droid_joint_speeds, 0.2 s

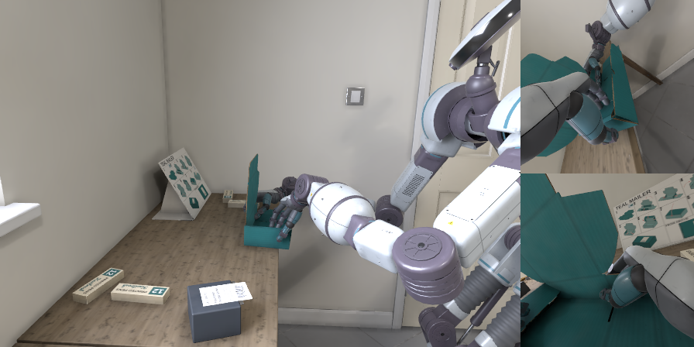R joints 38 22 17 86 81 -59 -5, 771 -376 814, 27 82 -50, 96 -18 24, 0, tips 24 46 153, 33 65 155, 6 62 151. L joints 82 27 -73 106 45 -49 -14, 687 -148 840, 44 -7 -90, -9 99 -12, 61, tips 22 -18 153, 30 -99 154, 6 -99 155. Torso joints 440. Base. Camera 794 1027 1333, -3 -97 -24, -100 3 1

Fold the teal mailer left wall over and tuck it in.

[0.00, 0.00, 0.00, 0.00, 0.00, 0.00, 0.00, 1.00, 0.000, 0.000, 0.000, 0.000, 0.000, 0.000, 0.000, 0.000, 0.000, 0.24, -0.02, -0.14, -0.27, 0.76, 0.02, -0.65, 0.48, 0.000, 0.005, -0.001, 0.000, 0.000, 0.000, 0.000, 0.000, 0.000, 0.000, 0.000, 0.000, 0.00]
